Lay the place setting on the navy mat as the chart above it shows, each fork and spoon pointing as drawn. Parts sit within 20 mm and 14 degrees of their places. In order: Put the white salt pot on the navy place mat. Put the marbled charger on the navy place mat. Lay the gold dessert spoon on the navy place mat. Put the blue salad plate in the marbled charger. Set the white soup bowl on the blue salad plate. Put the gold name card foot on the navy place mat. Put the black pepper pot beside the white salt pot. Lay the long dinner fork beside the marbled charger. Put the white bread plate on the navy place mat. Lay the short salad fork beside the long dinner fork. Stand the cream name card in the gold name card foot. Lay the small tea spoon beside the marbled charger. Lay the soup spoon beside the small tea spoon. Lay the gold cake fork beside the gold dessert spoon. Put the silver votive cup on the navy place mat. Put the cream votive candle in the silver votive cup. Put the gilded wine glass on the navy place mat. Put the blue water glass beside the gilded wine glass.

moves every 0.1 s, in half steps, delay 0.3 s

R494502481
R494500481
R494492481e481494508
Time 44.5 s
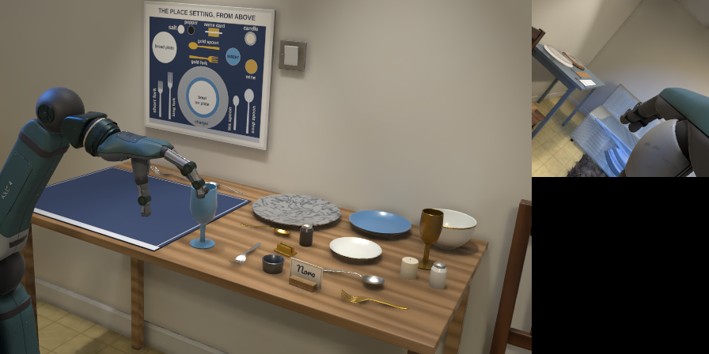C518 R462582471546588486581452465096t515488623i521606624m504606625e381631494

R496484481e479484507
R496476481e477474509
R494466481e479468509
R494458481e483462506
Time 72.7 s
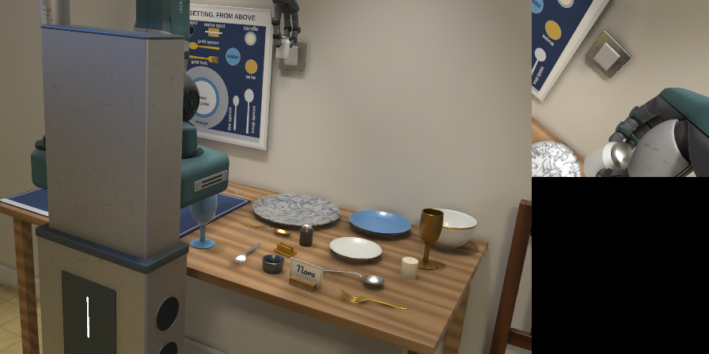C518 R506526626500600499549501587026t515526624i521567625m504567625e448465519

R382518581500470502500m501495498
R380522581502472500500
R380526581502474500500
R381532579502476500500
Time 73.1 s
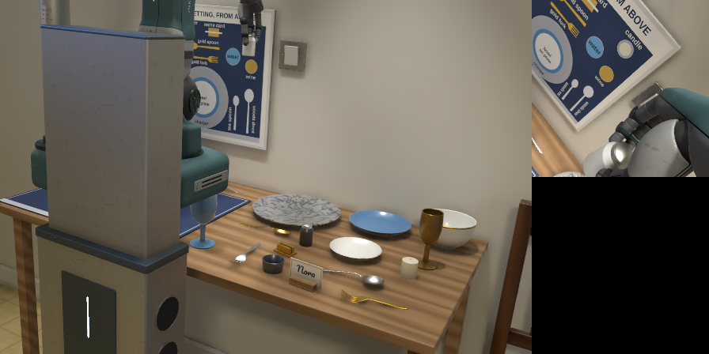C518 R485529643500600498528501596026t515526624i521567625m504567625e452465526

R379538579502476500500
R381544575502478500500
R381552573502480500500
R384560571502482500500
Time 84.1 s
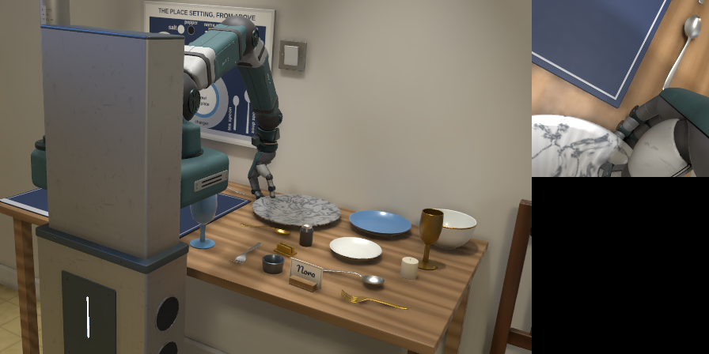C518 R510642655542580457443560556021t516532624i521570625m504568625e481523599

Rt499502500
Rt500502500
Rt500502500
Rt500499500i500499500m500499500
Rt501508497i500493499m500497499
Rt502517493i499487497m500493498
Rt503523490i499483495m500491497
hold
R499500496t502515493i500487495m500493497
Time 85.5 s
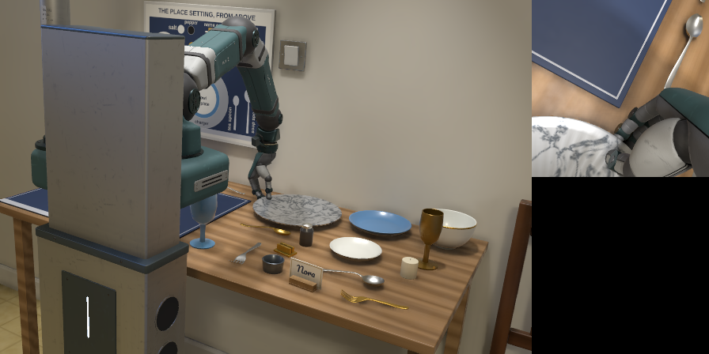C518 R510642655542580456443560556002t516546620i521563624m504564624e481523599

R512428483
R519412476t502516492i499486495m500492497
R526404467
R533408462
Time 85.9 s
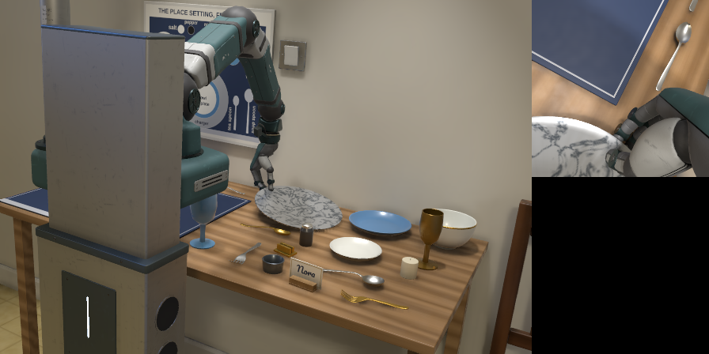C518 R512631653542580457443560556000t516547621i521562624m504563624e481514595

R540412457
R545418451
R549422446t502518491i499488496m501493498
R552428442
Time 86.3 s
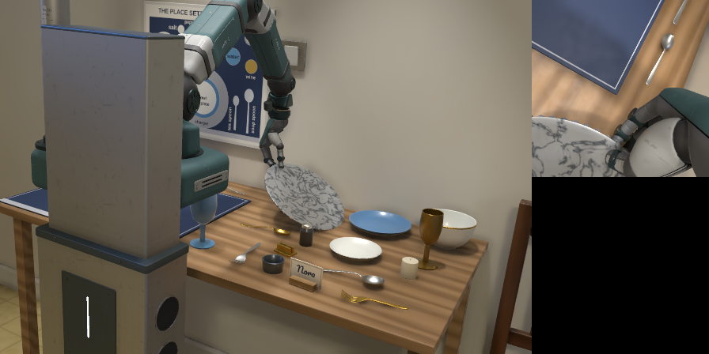C518 R519613647542580457443560556000t516546621i521560624m504562623e481503588

R536424454t502520490
R511410477500500500500
R477402493500498500500t502522488
R448406497500496500500
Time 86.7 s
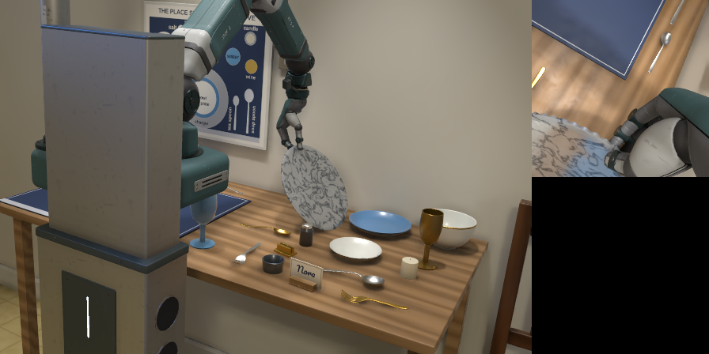C518 R530594635542580457443560556001t516544622i521559623m504561624e483490575

R426426494500492500500
R408450494500490500500
R396472494498488500500
R392486494498486500500
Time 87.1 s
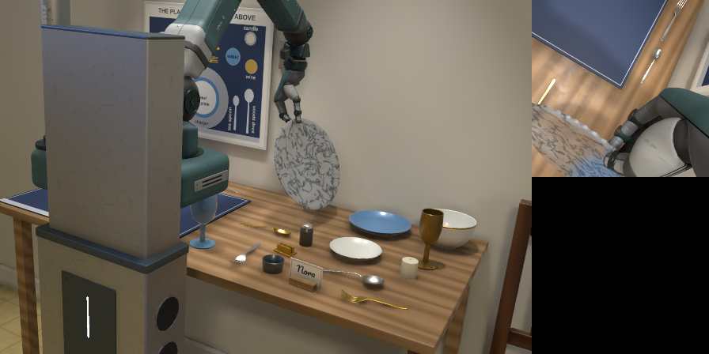C518 R524577634544580458442560555001t516544622i521559623m504561624e478483569

R392494492498484500500
R392498492498484500500
R392500492500484500500
R392500492500484500500t502524488i500490497
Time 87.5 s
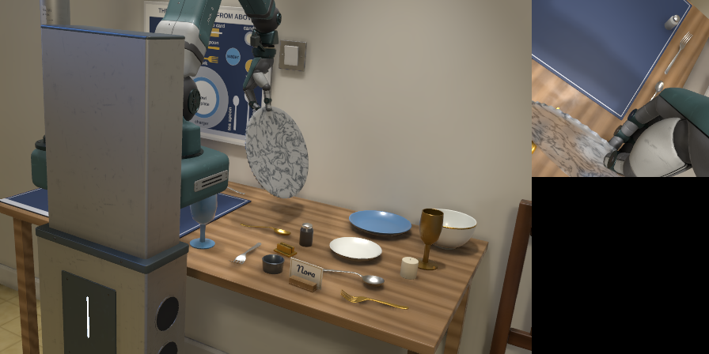C518 R499571633548580464435560547001t516544623i521559623m504561624e465475561

R390500492498482500500
R392500492498482500500
R392500492500482498500
R390500492500482498500
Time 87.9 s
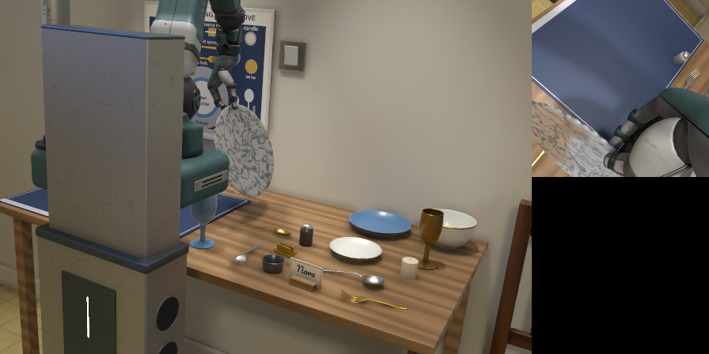C518 R479571632552580469431560540001t516544623i521560624m504561624e458473558

R390500492500480498500
R392500494500480498500
R392500494500480498500
R392500492498480498500
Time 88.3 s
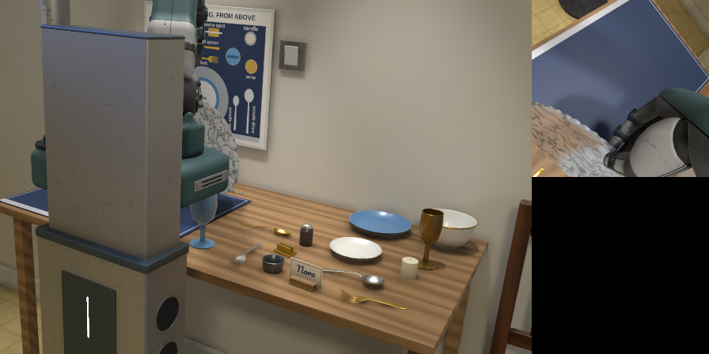C518 R456571631555580477426560529001t516544623i521560624m504561624e451471555

R392502492500480498500
R392504492500480498500
R392510492500480498500
R394520492500482498500
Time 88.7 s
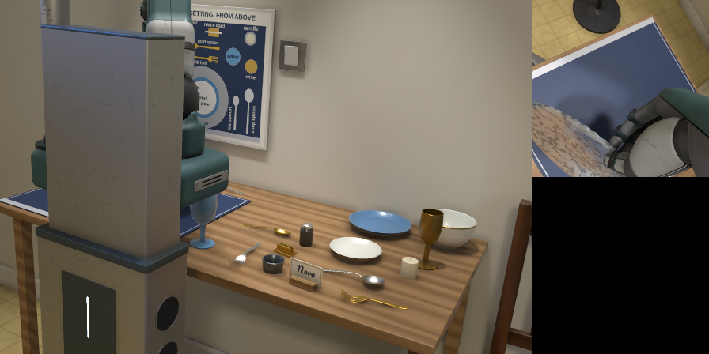C518 R430571630558580487421560516001t516545623i521560624m505561624e442472555

R406540494500484498500
R424564494502488498500t502524487m500494498
R448574495502494498500
R474566497
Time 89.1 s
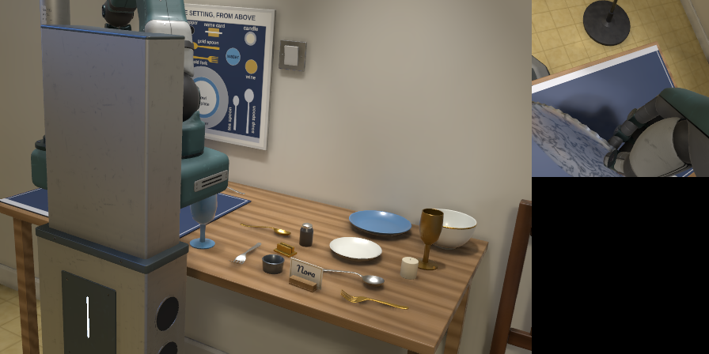C518 R408576629560580494420560505001t516545623i521560624m505561624e433475559

R492544499500498498500
R498520498
hold
hold
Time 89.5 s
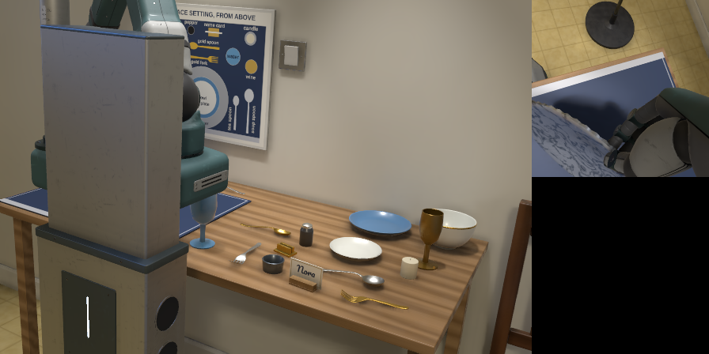C518 R401589629560580496420560502001t516545623i521560624m504561624e428480565

hold
R496518497
R492538497
R476552495501500496500t503525486i499490497m500495499
R462562495t503521489i499488496m500493498
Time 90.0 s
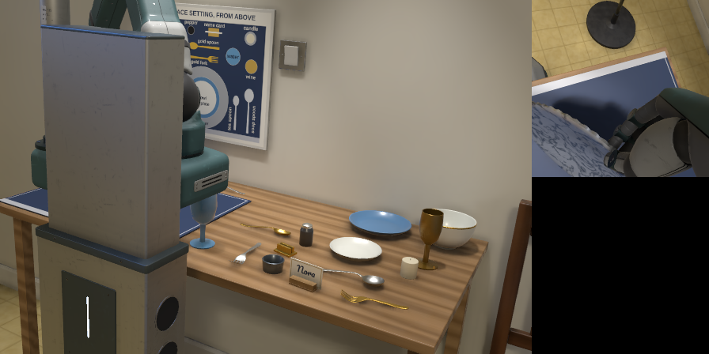C518 R401590629560580497420560502001t516545623i521560624m504561624e427480566

R460570495
R464572495
R462566499
R456562498
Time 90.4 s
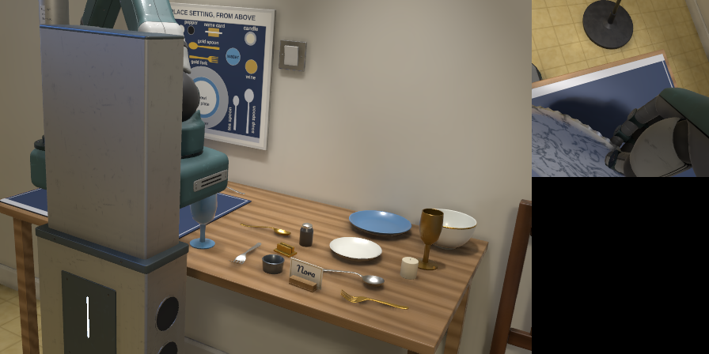C518 R393596629559581498419559503000t515546622i521560624m504561624e422484569

R456562498
R460564499t503518491i499485494m500492496
R466564500
R468566498
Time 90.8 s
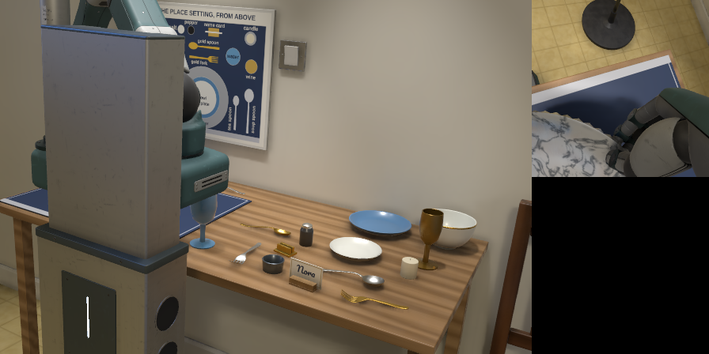C518 R385610629560580496420560502000t516547621i521561624m504562625e414493575

R472568498
R476568499t502516492m501491496
R482564500
R486556498
